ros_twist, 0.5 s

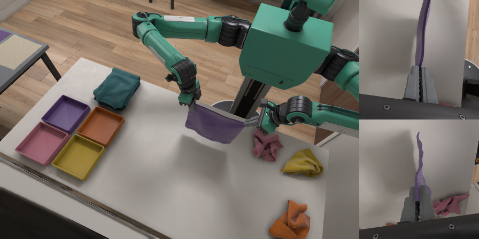R 470 -260 270, -1 27 -96, -100 0 1, 3. L 466 -24 302, 1 -54 -84, -100 -1 0, 2. Base. Camera 977 -132 1049, -47 -17 -86, -41 91 4

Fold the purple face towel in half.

right_twist: {linear: {x: 0.033, y: 0.001, z: -0.055}, angular: {x: -0.01, y: 0.05, z: -0.01}}
right_gripper: {position: 0.004}
left_twist: {linear: {x: 0.035, y: -0.001, z: -0.053}, angular: {x: 0.00, y: 0.05, z: 0.00}}
left_gripper: {position: 0.003}
cmd_vel: {linear: {x: 0.000, y: 0.000}, angular: {z: 0.000}}
